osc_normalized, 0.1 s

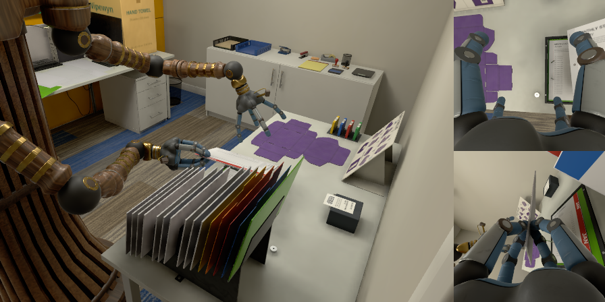R 575 324 207, 95 30 -2, -15 43 -89, 2, tips 0 -11 178, 12 1 177, 2 11 178, -10 -1 177. L 722 610 237, 54 0 -84, 44 -85 28, 195, tips 0 110 179, 110 0 179, 0 -110 179, -110 0 179. Base. Camera 988 -654 896, -27 81 -53, 93 35 6

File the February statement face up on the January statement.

[0.021, 0.042, -0.118, 0.046, 0.002, -0.044, 1.00, 0.000, 0.000, 0.000, 0.000, -0.007, 0.000, 0.000, 0.000, 0.000, 0.000, 0.000, 0.000, 0.000, 0.000, 0.000, 0.000, 0.000, 0.000, -1.00, 0.000, 0.000, 0.000, 0.000, 0.000, 0.000, 0.000, 0.000, 0.000, 0.000, 0.000, 0.000, 0.000, 0.000, 0.000]
